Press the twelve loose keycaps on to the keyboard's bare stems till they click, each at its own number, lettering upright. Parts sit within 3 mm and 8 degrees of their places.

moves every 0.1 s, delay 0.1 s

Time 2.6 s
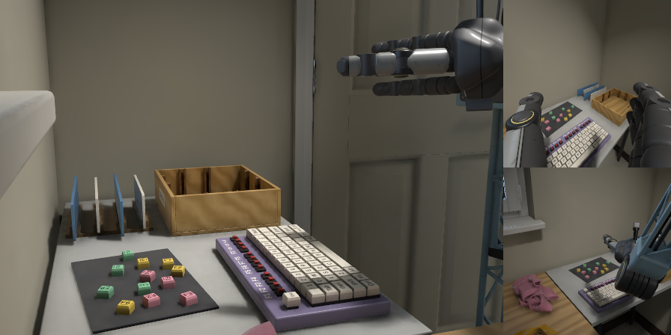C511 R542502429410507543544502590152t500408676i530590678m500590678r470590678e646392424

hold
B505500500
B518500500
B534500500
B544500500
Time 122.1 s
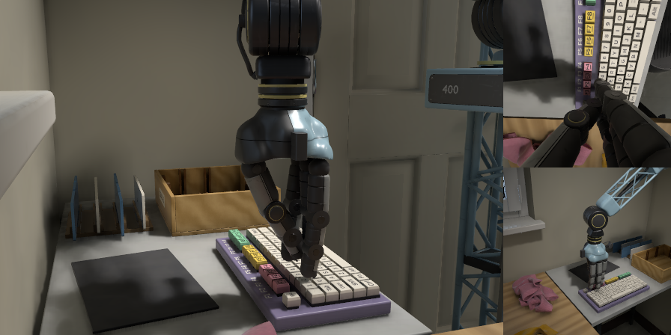C511 R511557403500600500596500530000t500524674i530516690m500540692r470521691e519414492

Rt500501495i500497485m500470481r500488481
Rt500486500i500493460m500472459r500494460
Rt500473503i500505451m500478447r500502450
Rt500476503i500511459m500481455r500511464
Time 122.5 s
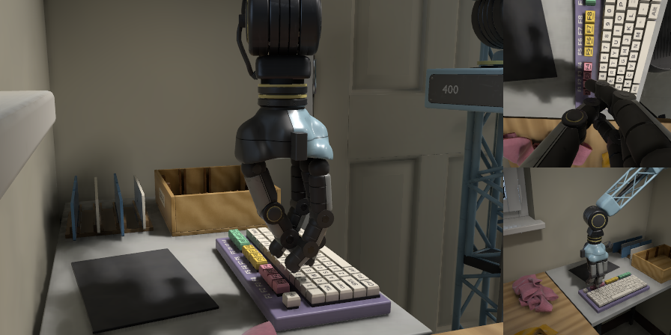C511 R511557403500600500596500530000t500524671i530502675m500536683r470502672e519414492

Rt500479506i500512479m500480462r500510483
Rt500488502i500507492
Rt500494501i500504497m500499493r500504496
R500500500499500501500t500497501r500502496
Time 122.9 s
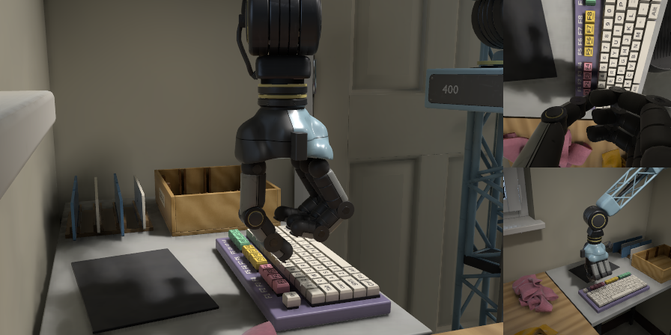C511 R511557403500600500596500530000t500502674i530512634m500518636r470512636e519414492

R501500500499500504500t500500501m500498498e504494498
R502498500498500508500t500500501e509485494
R504498500496500513500t500500501
R505499501495499517500
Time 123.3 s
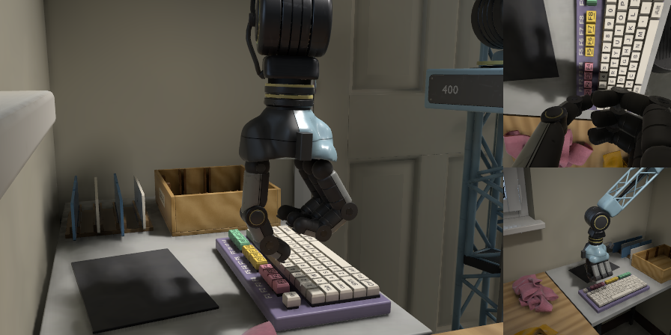C511 R511557403494600498595506529000t500500674i530514632m500516633r470514632e521411490

R506503501495499517500m500499499
R505507501496500515500e522481468
R504509501496500513500t500501500m500499499e519488468
R503508501497500511500e510496477
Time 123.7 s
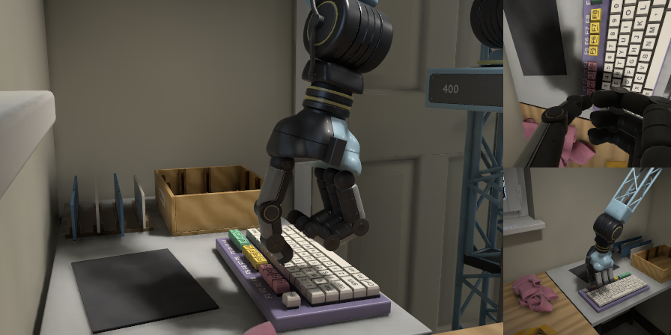C511 R512558403471595491591530529000t500499676i530514632m500515633r470514632e531399478

R503505500498500508500m500499500e502503487
R501503500498500505500e499504495
R500501500499500502500
hold
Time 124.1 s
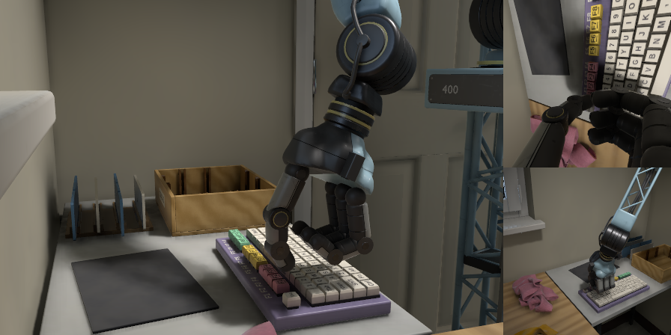C511 R513561404460591488587541527000t500500675i530514632m500515632r470514632e533399472

hold
R500504501
R499508502
R498512501
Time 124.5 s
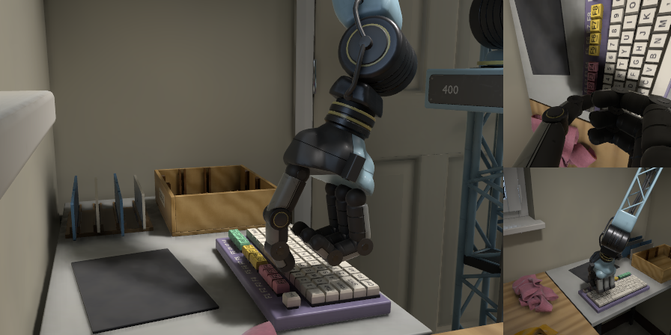C511 R513562404460591487586542527000t500500675i530514632m500514632r470514632e533400472

R499514500
R499514500
R499517500
R499518500t500501501
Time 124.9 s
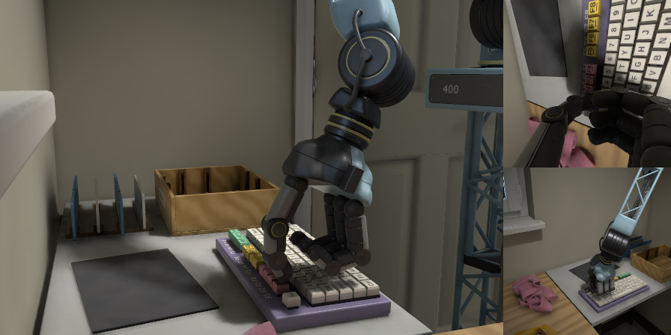C511 R512565404459590487586543527000t500499674i530514632m500514632r470514632e531403471

R500516500t500502501
R501508500t500502502
R502499501
R500494504t500503502e503493506
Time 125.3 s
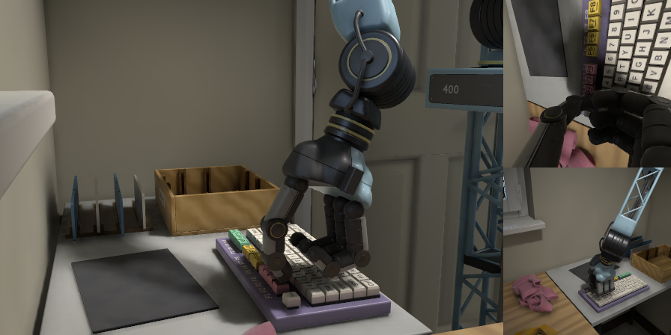C511 R512565404459590487586543527000t500499674i530514632m500514632r470514632e531403471

R498491508t500502502e502492510
R497495511t500500501
R497502511t500499500
R497509507
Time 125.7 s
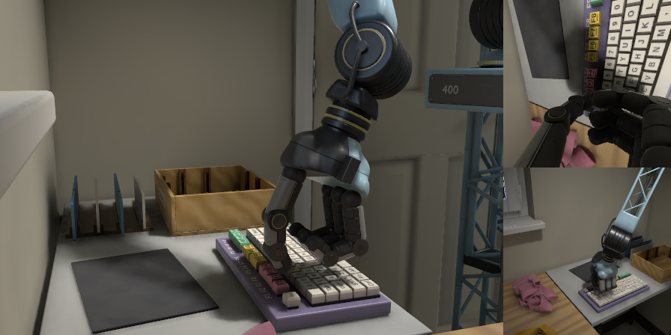C511 R512562407460591487586542527000t500501677i530514632m500514632r470514632e532400474

R498512502
R499514500
R499518500
R499519500
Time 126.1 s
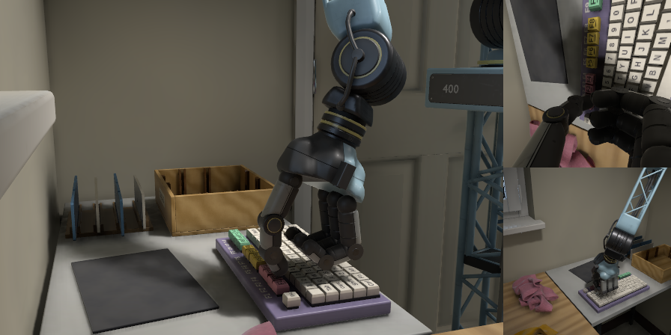C511 R511564408459590487586543527000t500500675i530514632m500514632r470514632e530402474

R499517500
R501509500
R501500501t500501503
R500495504t500501503
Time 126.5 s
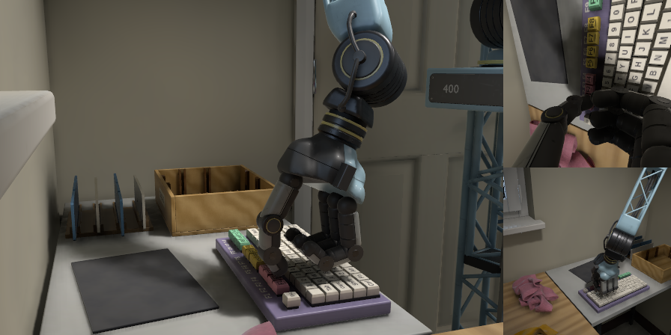C511 R511565408459590487586543527000t500499675i530514632m500514632r470514632e530402474

R498492508
R497494511t500501500
R496501510t500500499
R497509506e491509505
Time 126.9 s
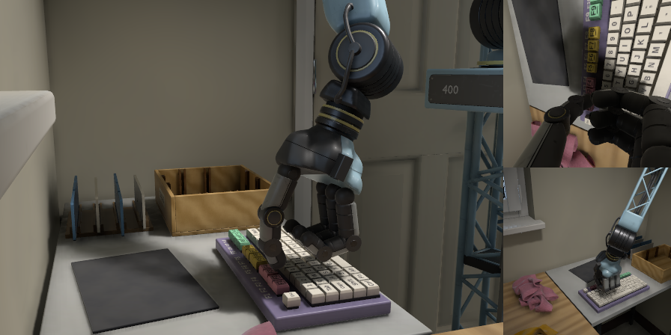C511 R511562411460591487586542527000t500500677i530514632m500514632r470514632e532399477

R498513502e489514502
R499514500e490515499
R499518500
R499519500
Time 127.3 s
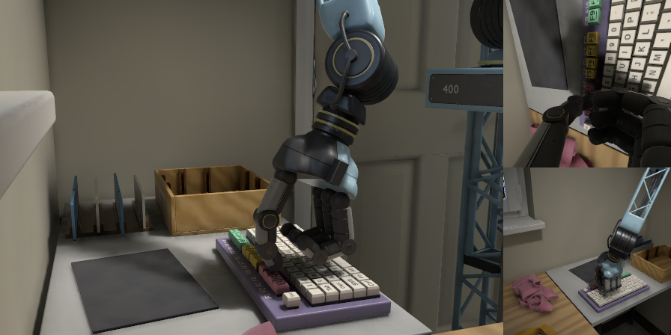C511 R510564413459590487586543527000t500500675i530514632m500514632r470514632e530401478

R499517500
R500509501t500501502
R501500502
R500495505t500501502
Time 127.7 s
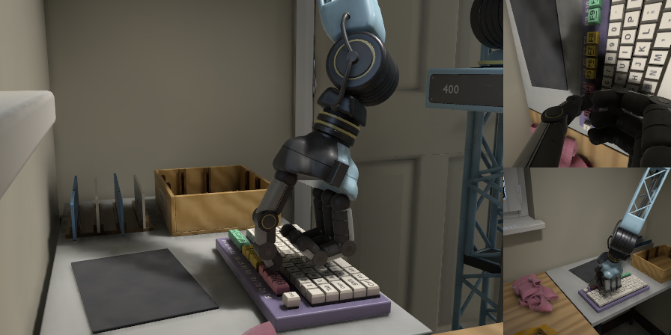C511 R510565413459590487586543527000t500499675i530514632m500514632r470514632e530401478

R498492508t500501502
R497494510t500500501
R497501510t500500499
R497509507t500500499
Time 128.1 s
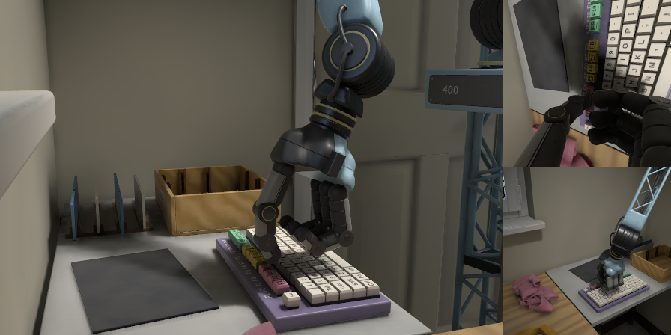C511 R509562416460591487586542527000t500500677i530514632m500514632r470514632e532398480

R498513502
R499514499
R498518499
R499519500
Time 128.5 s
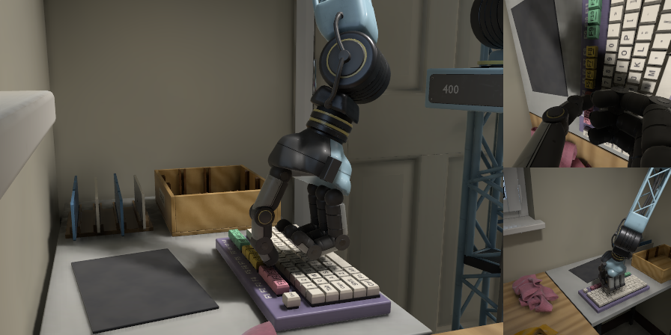C511 R508564418459590487586543527000t500500675i530514632m500514632r470514632e530400481

R500517500
R501509500t500500503
R501500501e501498502
R499495506t500501503e503494507
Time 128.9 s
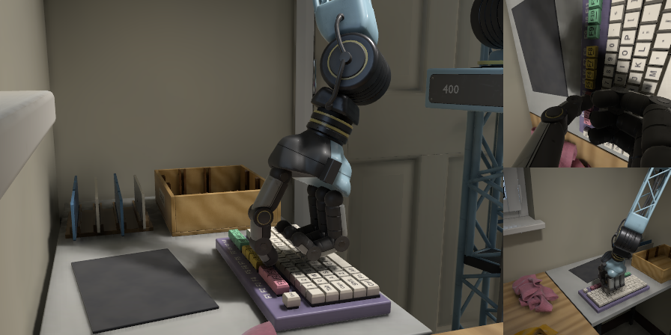C511 R508565418459590487586543527000t500500674i530514632m500514632r470514632e530400481

R497492511e505491509
R498492508t500501500e504492507
Rt500500499
R500500500
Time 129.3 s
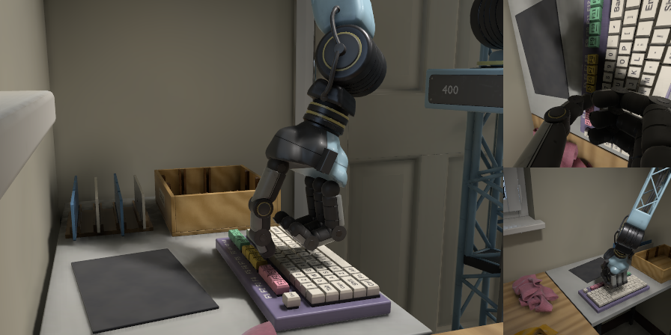C511 R508562421460591487586542527000t500500677i530514632m500514632r470514632e532397484

hold
R500500501
R498503507
R496506513
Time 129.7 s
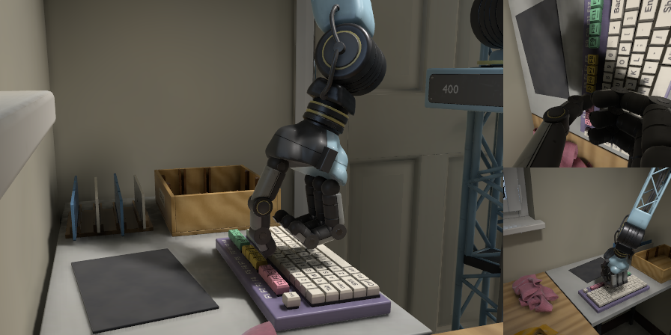C511 R508562421460591487586542527000t500500676i530514632m500514632r470514632e531397484

R496509510
R498513503
R498515500
R499518500
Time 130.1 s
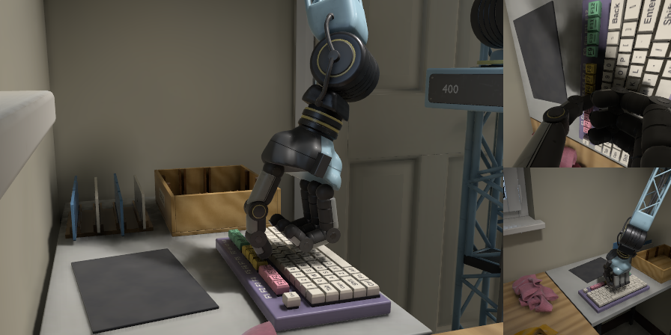C511 R506564424459590487586543527000t500501675i530514632m500514632r470514632e529399487

R499519500
R499517500t500500502
R500509500t500501502
R501500501
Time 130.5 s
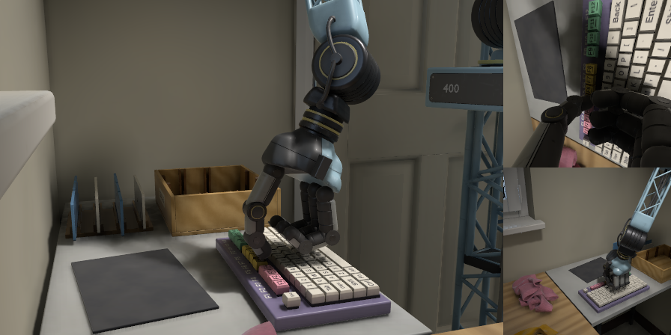C511 R506565424458590487586544527000t500500674i530514632m500514632r470514632e528400487

R500495504t500501502
R498492508t500501502
R497495511t500500501
R496502511
